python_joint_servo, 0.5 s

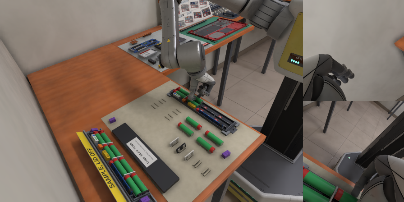R joints 110 65 -125 108 -52 69 44, 468 -240 20, 24 -2 -97, -97 6 -24, 4, tips 17 37 122, 18 65 124, 7 49 68, -12 47 60. L joints 78 72 -36 114 79 -98 56, 624 299 306, 0 0 -100, -100 0 0, 104, tips 9 10 133, 25 -112 135, 6 -113 135, -11 -113 131. Torso joints 602. Base. Camera 930 140 530, -41 -64 -65, -79 61 -10
right.servo_j([1.912, 1.135, -2.175, 1.889, -0.907, 1.209, 0.761])
right.gripper.move(0.004)
right.move_thumb(0.017, 0.037, 0.122)
right.move_index(0.018, 0.065, 0.124)
right.move_middle(0.007, 0.049, 0.068)
right.move_ring(-0.012, 0.047, 0.060)
left.servo_j([1.360, 1.261, -0.634, 1.994, 1.375, -1.718, 0.972])
left.gripper.move(0.104)
left.move_thumb(0.009, 0.010, 0.133)
left.move_index(0.025, -0.112, 0.135)
left.move_middle(0.006, -0.113, 0.135)
left.move_ring(-0.011, -0.113, 0.131)
torso.move(0.602)
base.move(0.000, 0.000, 0.000)

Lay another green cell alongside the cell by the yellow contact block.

right.gripper.move(0.006)
right.move_thumb(0.017, 0.035, 0.122)
right.move_index(0.018, 0.066, 0.124)
